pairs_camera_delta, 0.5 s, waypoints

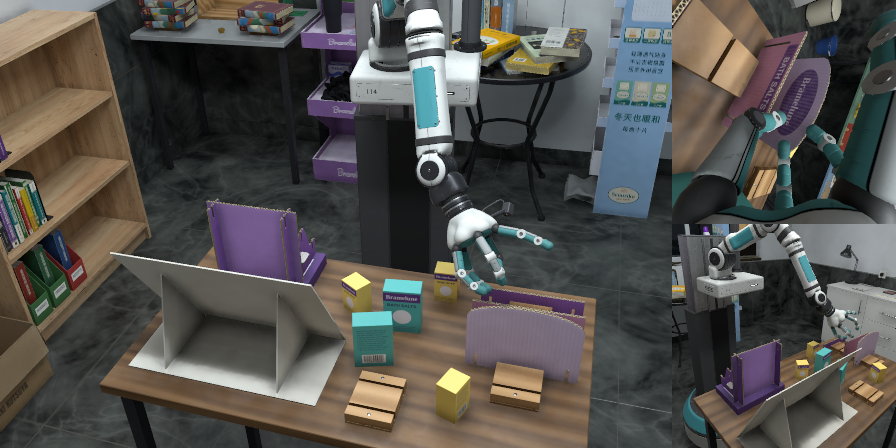R 318 110 1398, 45 87 -19, -60 14 -79, 42, tips 0 -10 146, 110 -36 130, 23 31 147, -23 31 147, -35 -11 147. Base. Camera 1035, -6 -84 -54

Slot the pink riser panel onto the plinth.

position x=+67 y=+67 z=+19 rotation rx=-0.4 ry=-0.2 rz=+0.3 grip=+1 thumb thumb_x=+0 thumb_y=+0 thumb_z=+0 index index_x=+1 index_y=+0 index_z=-1 middle middle_x=+0 middle_y=+0 middle_z=+0 ring ring_x=+0 ring_y=+0 ring_z=+1 little little_x=-1 little_y=+0 little_z=+0 | base forward=+0 left=+0 turn_left=+0.0
